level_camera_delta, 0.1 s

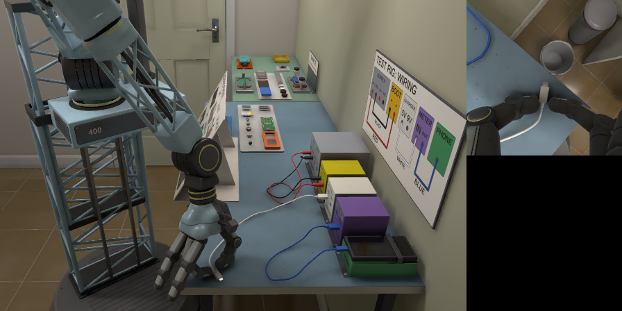R -41 675 662, 12 96 -25, -78 -6 -62, 12, tips 0 -19 158, 30 125 157, 0 16 160, -30 124 157. Base. Camera 683, 0 49 87, 100 -1 0

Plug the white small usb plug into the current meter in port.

R500501501490501491501t500500500i500500500m500500500r500499501 B500500500
